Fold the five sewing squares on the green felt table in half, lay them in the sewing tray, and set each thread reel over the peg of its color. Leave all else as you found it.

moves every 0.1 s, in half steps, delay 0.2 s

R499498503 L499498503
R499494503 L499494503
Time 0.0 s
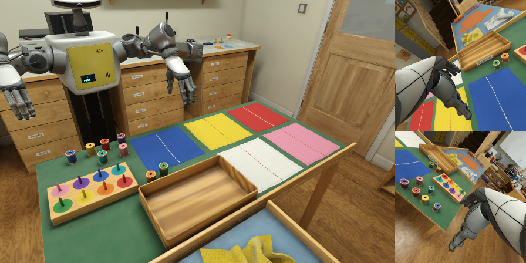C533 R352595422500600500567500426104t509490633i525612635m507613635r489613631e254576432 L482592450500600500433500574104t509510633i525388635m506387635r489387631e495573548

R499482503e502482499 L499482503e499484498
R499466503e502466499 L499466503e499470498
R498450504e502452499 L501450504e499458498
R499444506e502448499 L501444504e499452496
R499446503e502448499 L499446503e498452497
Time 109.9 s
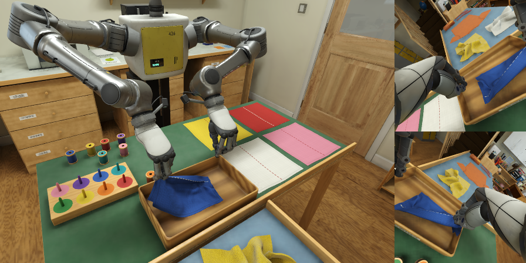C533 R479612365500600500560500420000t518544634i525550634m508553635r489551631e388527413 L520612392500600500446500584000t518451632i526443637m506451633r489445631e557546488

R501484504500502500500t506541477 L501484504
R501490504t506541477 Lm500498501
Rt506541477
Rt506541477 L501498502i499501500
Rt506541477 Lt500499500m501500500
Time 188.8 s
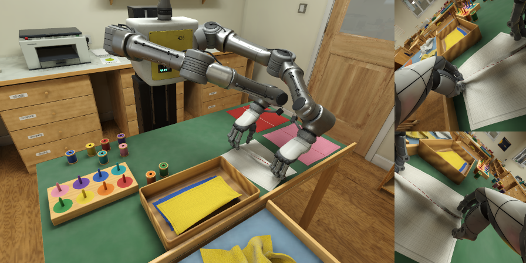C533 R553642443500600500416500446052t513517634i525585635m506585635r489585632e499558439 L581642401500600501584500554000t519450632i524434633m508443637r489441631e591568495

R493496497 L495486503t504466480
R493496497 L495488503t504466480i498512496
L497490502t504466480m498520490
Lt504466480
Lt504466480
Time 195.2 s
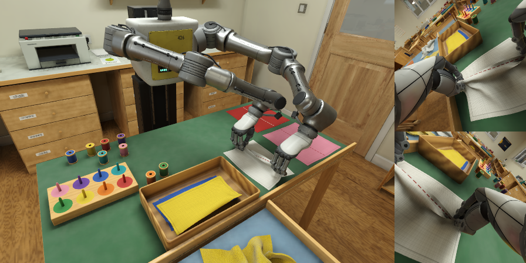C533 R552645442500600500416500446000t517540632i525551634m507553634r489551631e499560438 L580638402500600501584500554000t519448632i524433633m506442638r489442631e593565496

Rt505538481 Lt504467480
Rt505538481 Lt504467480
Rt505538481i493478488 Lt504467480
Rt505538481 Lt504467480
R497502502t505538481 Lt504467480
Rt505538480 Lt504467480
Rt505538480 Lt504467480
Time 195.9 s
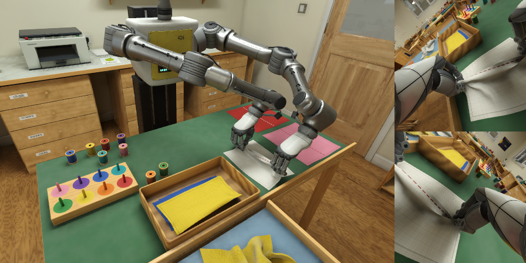C533 R552645442500600500416500446000t517540633i525551635m506551635r489551631e499560438 L580638402500600501584500554000t519448632i524433633m506442638r489442631e593565496

Rt505538480 Lt504467480
Rt505538480 Lt504467480
Rt505538480 Lt504467480
Rt505538480 Lt504467480
Rt505538480 Lt504467480
Rt505538480 Lt504467480
Rt505538480 Lt504467480
Rt505538480 Lt504467480
Rt505538480 Lt504467480
Rt505538480 Lt504467480
Rt505538480 Lt504467480
R498500501t505538480 Lt504467480
R497496502t505538480 Lt504467480
R497490502t505538480 L497496499t504467480
R497484502t505538480 Lt504467480
R499480503t505538480 L496494501497502499500t504467480
R499478503t505538480 L497492502t504467480
R497478502t505538480 L498492501t504467480
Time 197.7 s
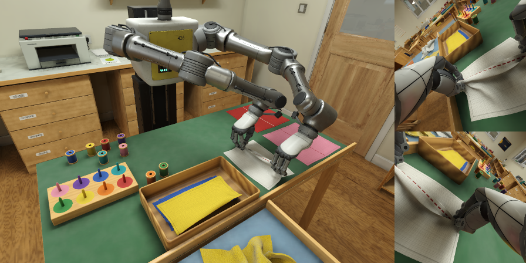C533 R552644442500600500416500446000t517541633i525551635m506551635r489551631e499559438 L580638401500600501584500554000t519448632i524433633m506442638r489442631e592565496

R497480502t505538480 L497490499t504467480
R498478501t505538480 L496488501t504467480
R499478503t505538480 L497486499t504467480
R499478503t505538480 L497484499t504467480
R498480504t505537480 L496486501t504467480
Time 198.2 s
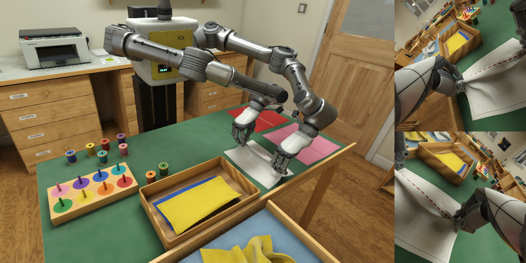C533 R552639443500600500416500446000t517541633i525551635m506551635r489551631e498556437 L580636401500600500584500553000t519448632i524433633m506442638r489442631e593564496

R497482502t505537480 L497486502t504467480
R497484502t505538480 L496488501t504467480
R498486501t505538480 L497490499t504467480
Rt505538480 Lt504467480
Rt505538480 Lt504467480
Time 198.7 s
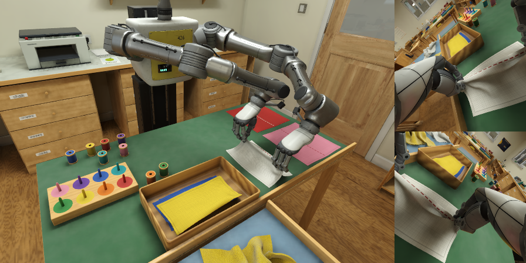C533 R552634443500600500416500446000t517541633i526551635m506551635r489551631e498553437 L580633401500600500585500553000t519448632i524433633m506442638r489442631e593563496

Rt505538480 Lt504467480
Rt505538480 Lt504467480
Rt505538480 L497496502t504467480
Rt505538480 Lt504467480
R497496502t505538480 Lt504467480
R497490502t505538480 L496492501t504467480
R497484499t505538480 L496486501t504467480e494492492
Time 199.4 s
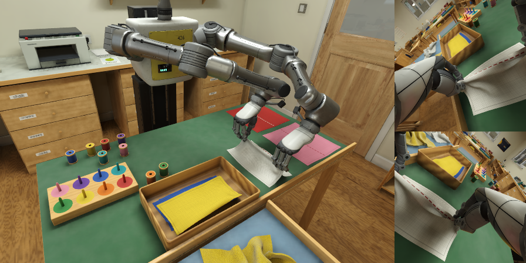C533 R552633443500600500416500446000t517541633i526551635m506551635r489551631e498552437 L580632401500600500585500553000t519448632i524433633m506442638r489442631e593563496

R497480499t505538480 L498478501t504467480e496488493
R497474502t505538480e503478505 L498474501t504467480e496488491
R497470502t505538480e504472507 L498470501t504467480
R497466502t505538480e503474505 L498466501t504467480
R497464502t505538480 L498464501t504467480
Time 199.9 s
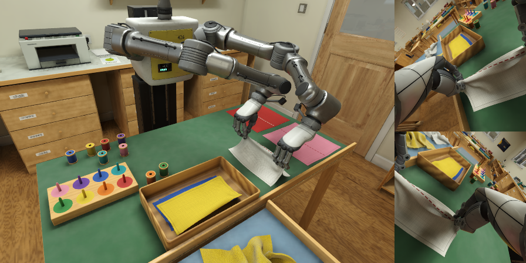C533 R552629443500600500416500446000t517541633i526551635m506551635r489551631e498549437 L580629401500600500585500553000t519448632i524433633m506442638r489442631e594560496

R497466502t505538480 L496464501t504467480
R497466502t505538480e506474508 L496466501500498500500t504467480
R496466501t505538480e504468509 L497466499t504467480
R496464501t505538480e502472506 L498466501t504467480
R497466502t505538480 L498466501t504467480
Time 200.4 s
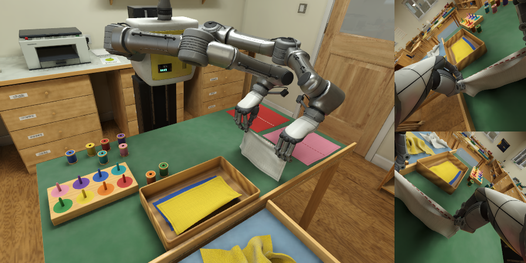C533 R552621443500600500416500446000t517541633i526551635m506551635r489551631e498541437 L580621401500600500584500554000t519448632i524433633m506442638r489442631e595555497

R498466501t505538480 L497464499t504467480
R497466502t505538480e501474509 L496466501t504467480
R497464502t505538480e502466513 L496466501t504467480
R497466502t505538480 L497466502t504467480
R497470502t505538480 L498470501t504467480
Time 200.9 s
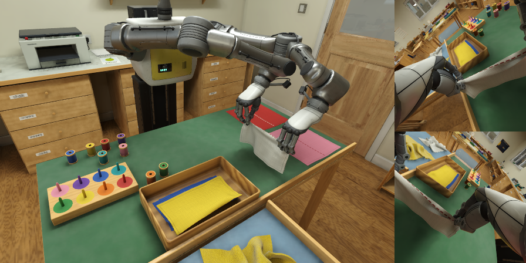C533 R552612443500600500416500446000t517541633i526552635m506551635r489551631e497533438 L580612401500600500584500554000t519448632i524433633m506442638r489442631e595551498

R496476501t505538480 L497476499t504467480
R497482499t505538480 L497482499t504467480
R497486502t505538480 L498486501t504467480
R497492502t505538480 Lt504467480
Rt505538480 Lt504467480
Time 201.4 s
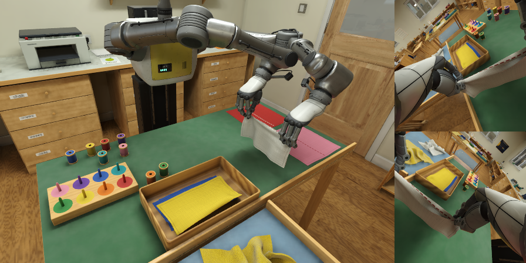C533 R553605443500600500416500446000t517541633i526552635m506551635r489551631e496527439 L580605400500600500584500554000t519448632i524432633m506442638r489442631e595548498

Rt505538480 Lt504467480
Rt505538480 Lt504467480
Rt505538480 Lt504467480
Rt505538480 Lt504467480
Rt505538480 Lt504467480
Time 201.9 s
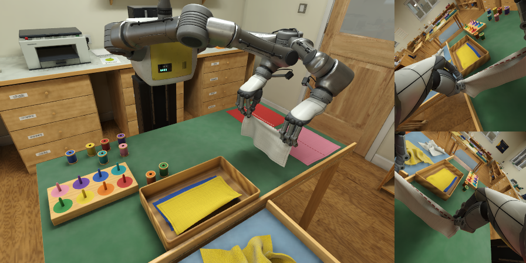C533 R552605443500600500416500446000t517541633i526552635m506551635r489551631e496527439 L580605401500600500584500554000t519448632i524432633m506442638r489442631e595547498

Rt505538480 Lt504467480
Rt505538480 Lt504467480
Rt505538480 Lt504467480
Rt505538480 Lt504467480
R496498501t505538480 L496496501t504467480
R490494499500496500500t505538480 L493494500503496501500t504467480
R482492495500494500500t505538480 L493490500503492501500t504467480
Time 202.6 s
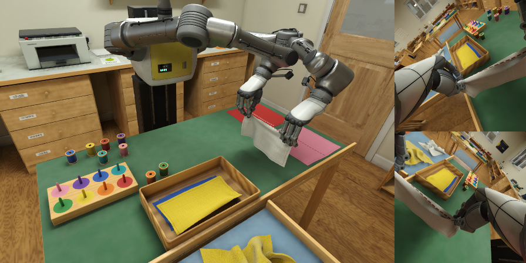C533 R552605443500600500416500446000t517541633i526552635m506551635r489551631e496527439 L580605401500600500584500554000t519448632i524432633m506442638r489442631e595547498

R473486489500490500500t505538480 L490486499500490500500t504467480
R466484484500486500500t505538480 L487482499499486498500t504467480
R459482482500482500500t505537480 L483482499500482500500t504467480e503478508
R454480478501480502500t505537480 L482482498500480500500t504467480e502476506
R455482475501480502500t505537480 L482482498500480500500t504467480e503486508
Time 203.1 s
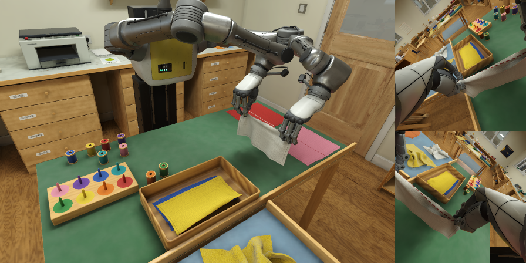C533 R547602441500600500421500439000t517542633i526552635m506551635r489551631e492523435 L578602400500600501579500562000t519448632i524432633m506442638r489442631e596545500

R453486473500480500500t505537480 L480486499500480500500t504467480e503488508
R452492474498480501500t505537480 L479490502500480500500t504467480
R452494474498478501500t505537480 L477492501500480500500t504467480
R452494474501480502500t505537480 L474494501499480498500t504467480
R452496472501480502500t505537480 L475498502499478498500t504467480
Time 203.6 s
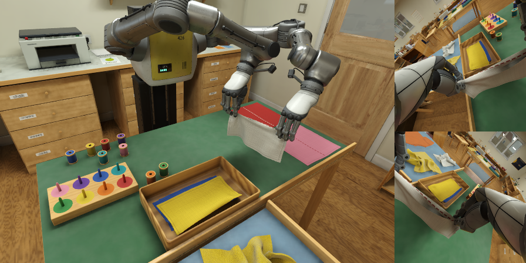C533 R534599433500600500436500423000t517542633i526551635m506551635r489551631e479514425 L573599400499600501565500576000t519447632i524432633m506442638r489442631e598538504

R454496471500480500500t505537480 L475496502500478500500t504467480
R454496471500480500500t505537480 L474496501500480500500t504467480
R454496471500480500500t505537480 L474496501500480500500t504467480
R454498471500480500500t505537480 L472498502500480500500t504467480
R454496471500478500500t505537480 L473498503500480500500t504467480
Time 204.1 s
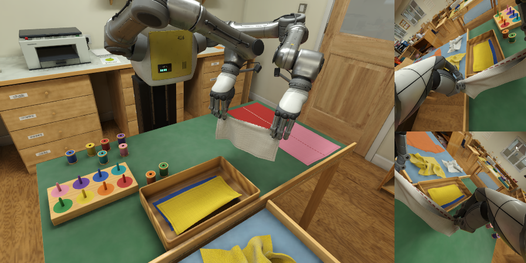C533 R524599426500600500449500414000t517542633i526551635m506551636r489551631e469510419 L568599400500600501551499586000t519447632i524432633m506442638r489442631e598534505

R456496469498478501500t505537480 L473496503499480498500t504467480
R456496469498480501500t505537480 L472496504499478498500t504467480e492480496
R457498471500480500500t505537480 L471496503498478501500t504467480e491480494
R458498470500480500500t505537480 L471498503500480500500t504468480e492488491
R459498467500480500500t505537480 L469498504500480500500t504468480
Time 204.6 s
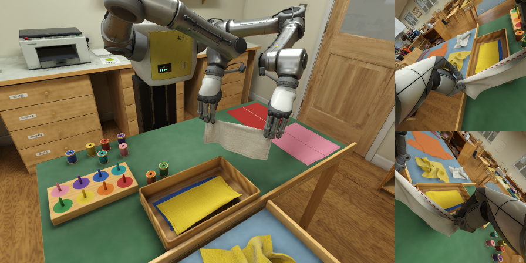C533 R513598418500600500466500406000t517542633i526551635m506551636r489551631e455507413 L561598400500600501533499594000t519447632i524432633m506442638r489442631e597528506

R459498467500480500500t505537480 L470498506500480500500t504468480
R462496468500480500500t505537480 L471498503500478500500t504468480
R462496468500480500500t505537480e443494490 L469498501500478500500t504468480
R462498465500478500500t505537480 L468498502500480500500t504468480
R464500464498478501500t505537480 L469500501500480500500t504468480
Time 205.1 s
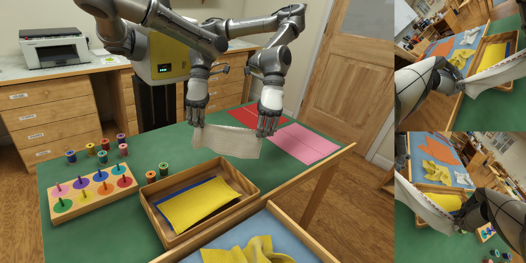C533 R503598409500600500484500401000t517542633i526552635m506551636r489551631e439505408 L553598401500600501515499599000t519447632i524432633m506443638r489442631e595526504

R467500464498480501500t505537480 L469500501499480498500t504468480
R468498463500480500500t505537480 L469500501499480498500t504468480
R467498462500480500500t505537480 L469498501500480500500t504468480
R467498462500480500500t505537480 L468498502500480500500t504468480
R468500463500480500500t505537480 L468500502500478500500t504468480
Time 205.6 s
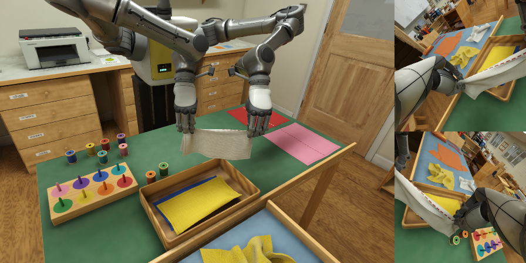C533 R495598399500600500504500400000t517542633i526552635m506551636r489551631e423504406 L545598401500600500497500600000t519447632i524432633m506443638r489442631e593527500

R471500464500480500500t505537480 L467500501500478500500t504468480e474496469
R471498464500480500500t505537480 L465498502500480500500t504468480e476496471
R471498464499478498500t505536480 L465498502500480500500t504468480e476500471
R473498463499478498500t505536480 L465500502502480499500t504468480
R473498463500480500500t505536480 L464500500502480499500t504468480
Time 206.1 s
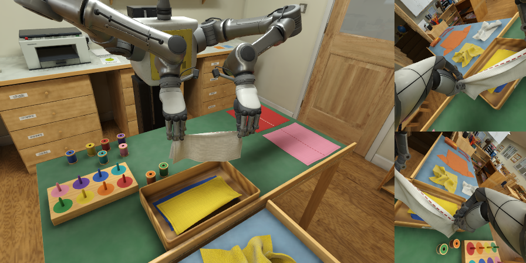C533 R487598389499600500522500402000t517543633i526552635m506551636r489551631e406506405 L536598400500600500478500598000t519447632i525432633m506443638r489442631e588527493

R474498462500480500500t505536480 L464498500500480500500t504468480
R476500463499480498500t505536480 L464498500499480498500t504468480
R476500463499480498500t505536480 L464500500499480498500t504468480
R474504462500480500500t505536480e466512506 L462504497500478500500t504468480
R476512461500480500500t505536480 L462512497500480500500t504468480
